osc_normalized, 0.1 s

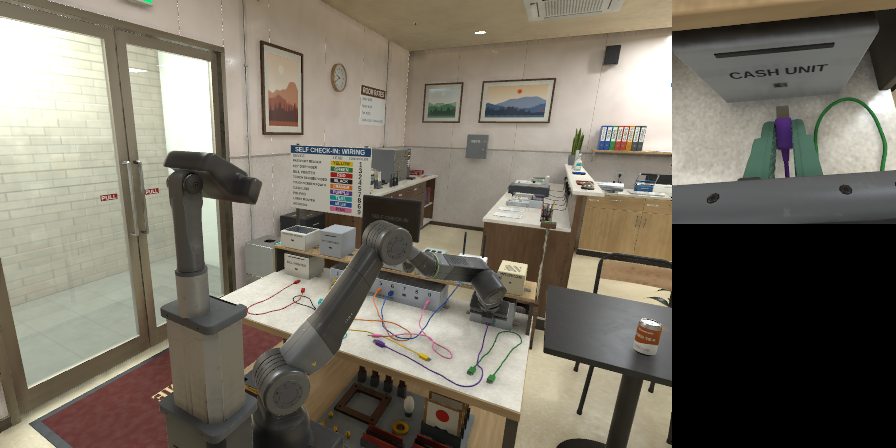R 694 -385 48, 64 2 -77, 2 -100 -1, 14. Base. Camera -555 -516 656, 83 50 -24, 51 -86 2

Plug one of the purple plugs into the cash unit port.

[0.036, 0.003, 0.002, 0.000, 0.000, 0.000, 1.00, 0.000, 0.000, 0.000]
